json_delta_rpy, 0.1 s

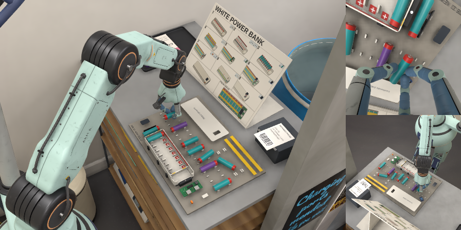R 472 275 56, 0 1 -100, 3 100 1, 13, tips 0 -20 146, 8 8 143, -8 9 142. Base. Camera 40 -531 1062, 32 59 -74, 88 -48 0

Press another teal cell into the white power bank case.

{"arm": {"position": {"x": -4.2, "y": -4.2, "z": 3.8}, "rotation": {"roll": 1.1, "pitch": 0.2, "yaw": -7.1}, "grip": 0.00}}
